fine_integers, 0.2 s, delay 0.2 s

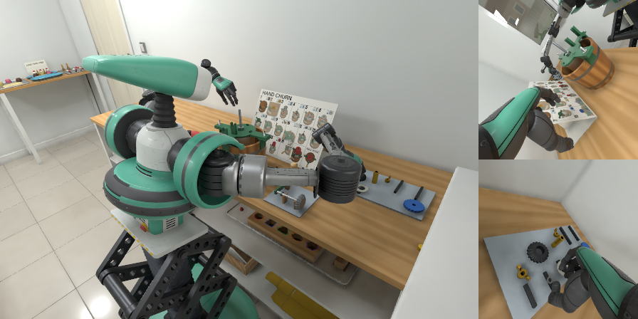R 595 -360 44, 0 0 -100, 50 -87 0, 13, tips 17 27 106, 17 67 108, 7 44 74, -10 40 66, -22 39 60. L 628 284 223, 23 -29 -93, 27 94 -23, 76, tips 16 -1 124, 24 -93 126, 6 -92 125, -10 -40 66, -21 -39 60. Base. Camera -267 -662 669, 60 61 -52, 68 -73 -9
59522,-36043,4413,30329,8055,-67,1336,1741,2713,10632,1722,6718,10762,662,4380,7449,-972,4027,6605,-2171,3874,5976,62762,28368,22322,3434,28220,-3825,7632,1554,-115,12450,2377,-9252,12561,623,-9241,12538,-1003,-4015,6583,-2118,-3881,5996,0,0,0

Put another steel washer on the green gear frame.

59444,-35928,2463,30329,8073,-57,1362,1727,2751,10669,1698,6694,10761,658,4380,7459,-966,4018,6630,-2154,3875,5980,62746,28375,22354,3436,28219,-3828,7613,1551,-141,12452,2381,-9253,12563,623,-9272,12540,-1008,-4025,6598,-2089,-3873,5987,1,6,4
